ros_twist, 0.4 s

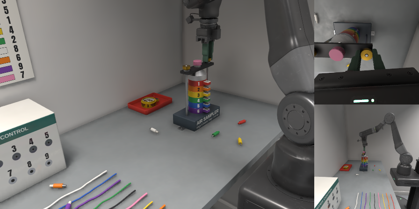R 526 -263 1048, 0 0 -100, 11 -99 0, 26. Base. Camera -73 635 1323, 65 -65 -40, -72 -69 -5

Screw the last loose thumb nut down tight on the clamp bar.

twist: {linear: {x: 0.000, y: 0.000, z: 0.000}, angular: {x: 0.00, y: 0.00, z: -2.09}}
gripper: {position: 0.000}
cmd_vel: {linear: {x: 0.000, y: 0.000}, angular: {z: 0.000}}
